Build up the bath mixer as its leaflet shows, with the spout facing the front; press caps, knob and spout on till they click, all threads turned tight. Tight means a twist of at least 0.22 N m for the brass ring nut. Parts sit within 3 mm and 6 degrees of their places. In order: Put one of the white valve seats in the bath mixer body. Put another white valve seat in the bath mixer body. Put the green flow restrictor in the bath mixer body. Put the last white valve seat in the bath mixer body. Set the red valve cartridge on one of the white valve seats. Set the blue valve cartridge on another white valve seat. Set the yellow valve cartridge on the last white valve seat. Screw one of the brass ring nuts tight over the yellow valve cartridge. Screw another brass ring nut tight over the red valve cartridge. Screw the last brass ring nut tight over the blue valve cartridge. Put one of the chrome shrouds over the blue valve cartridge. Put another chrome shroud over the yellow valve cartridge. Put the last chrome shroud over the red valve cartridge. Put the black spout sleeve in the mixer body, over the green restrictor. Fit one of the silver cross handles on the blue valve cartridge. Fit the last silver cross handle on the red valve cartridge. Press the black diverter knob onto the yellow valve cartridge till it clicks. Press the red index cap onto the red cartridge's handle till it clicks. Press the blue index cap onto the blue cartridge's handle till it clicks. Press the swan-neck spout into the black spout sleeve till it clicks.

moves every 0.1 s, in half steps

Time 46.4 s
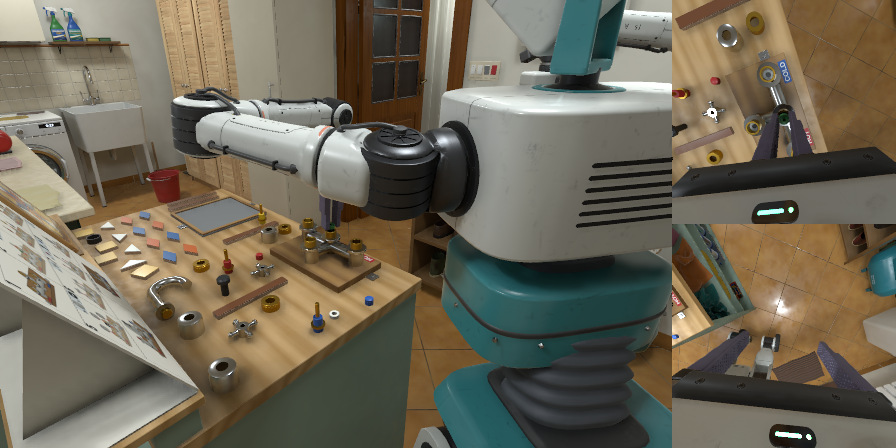C525 R616561458500600500598500519128e684506430 L496602454495599509584500554019e451529391

L499502501
L499506501
L499510501
L500510500
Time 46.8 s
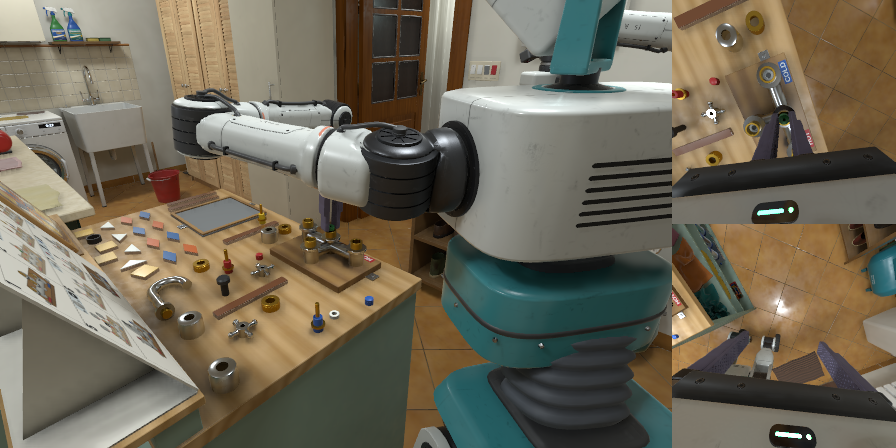C525 R616561458500600500598500519128e684506430 L496603454494599509584500554019e451530391

L503506497
L503504494
L503504497493500496500
L500504500486500492500
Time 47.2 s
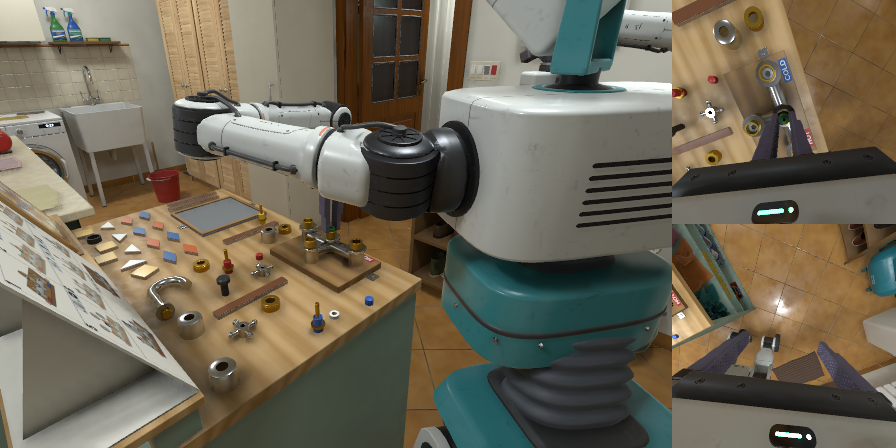C525 R616561458500600500598500519128e684506430 L496604453496600505584500554019e451530392

L500504500488502492500
L500502500
hold
hold
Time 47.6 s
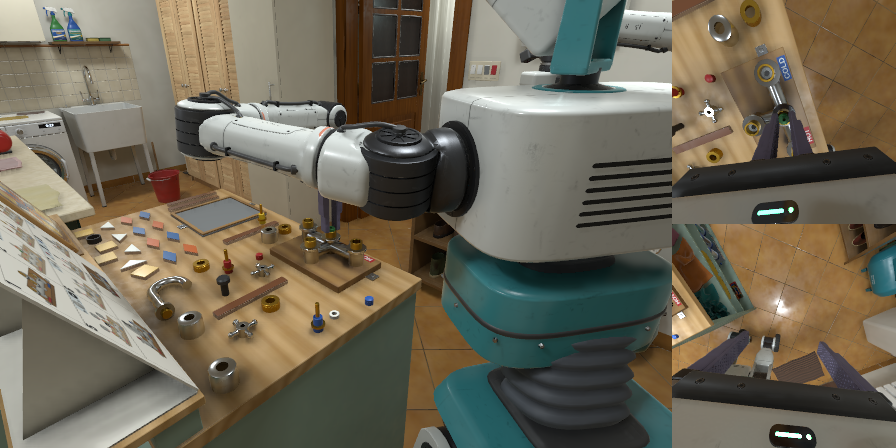C525 R616561458500600500598500519128e684506430 L496604453499600502584500554019e451530393

L500502500500500500510
hold
hold
hold
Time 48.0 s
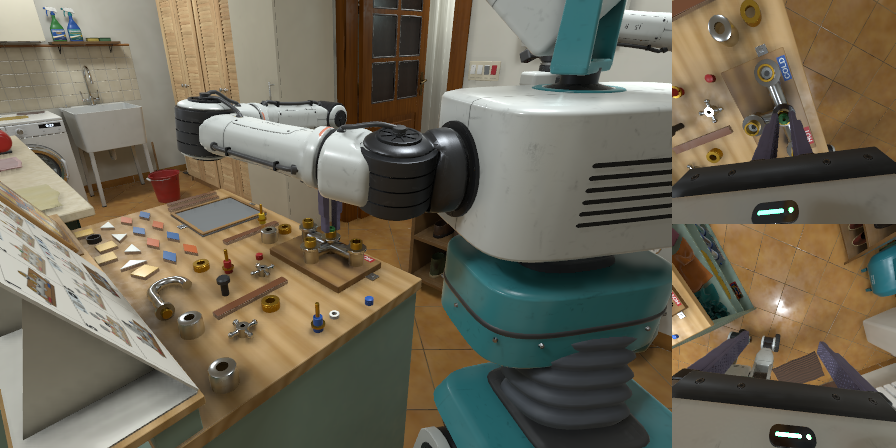C525 R616561458500600500598500519128e684506430 L496604453499600502584500554028e451530393

hold
hold
hold
hold
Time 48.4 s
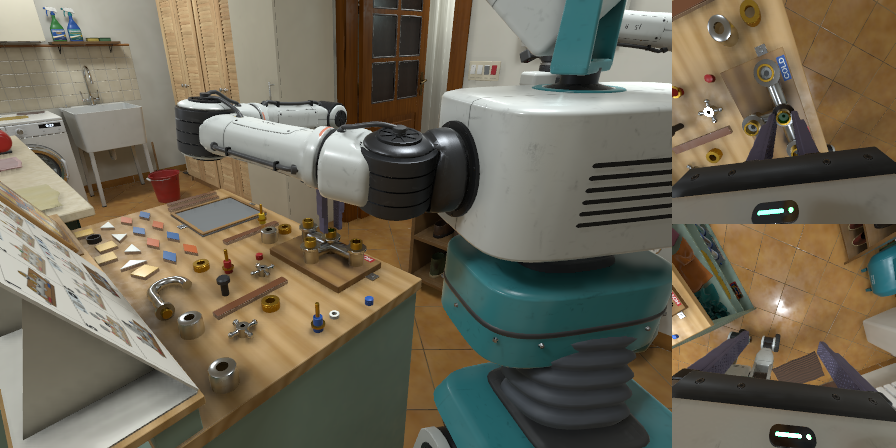C525 R616561458500600500598500519128e684506430 L496604453499600502584500554028e451530393

L498478496500498500508
L500458486499496499500
L500474453496492496500
L502506419491488495500e473500447
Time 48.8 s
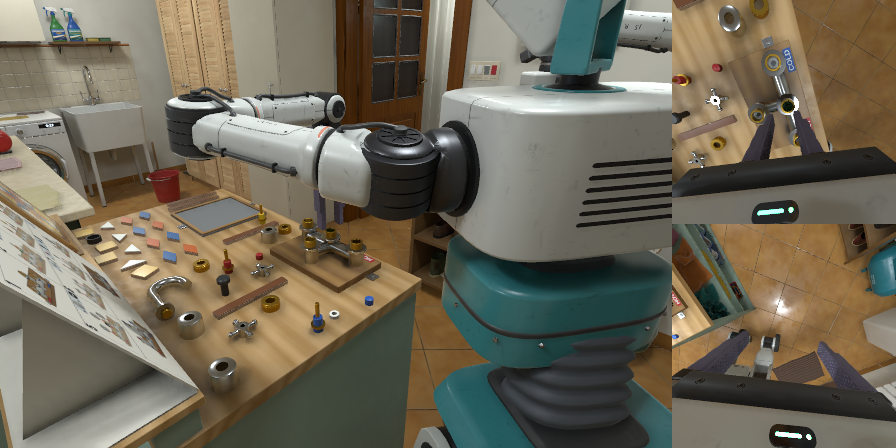C525 R616561458500600500598500519128e684506430 L496599446501600500582499558036e450529389

L502524402488486492500
L502528402490486490500
L503530401490484490500
L503530401488484492500
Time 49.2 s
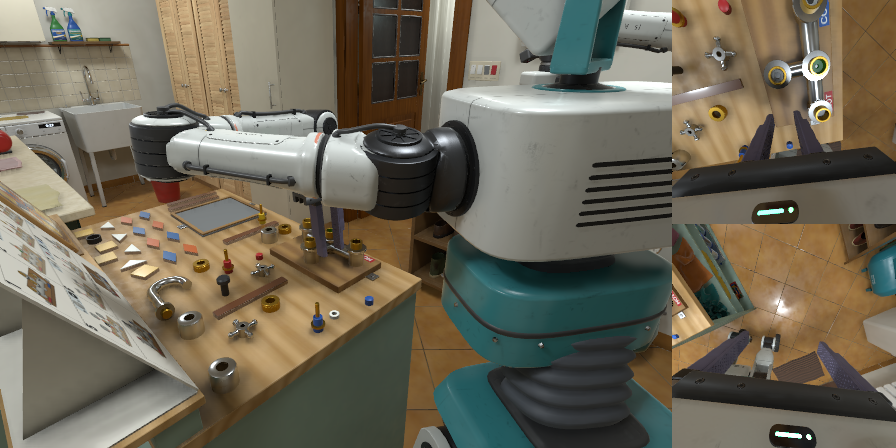C525 R616561458500600500598500519128e684506430 L497606424508599493575499567036e444533374

L503530401487486490500
L502530402488486489500
L503530404490484490500
L504528409488486492500
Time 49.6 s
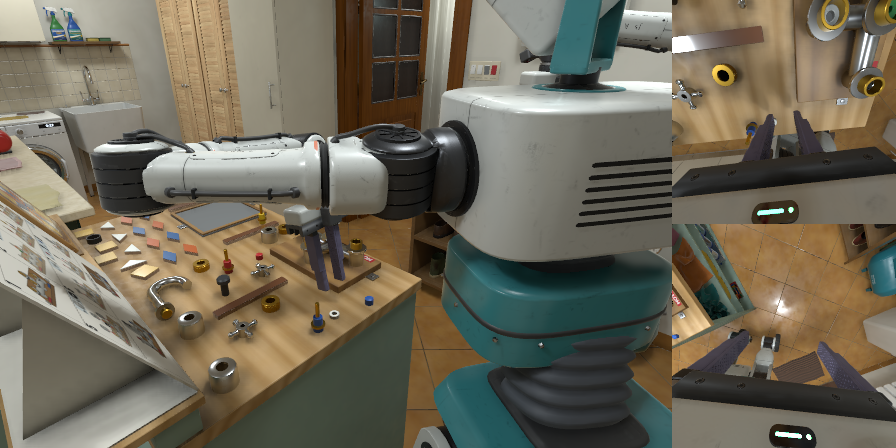C525 R616561458500600500598500519128e684506430 L498612403516598487566499575036e441537355

L503530433491490495500
L505530460494494497500
L505522480
L503512494
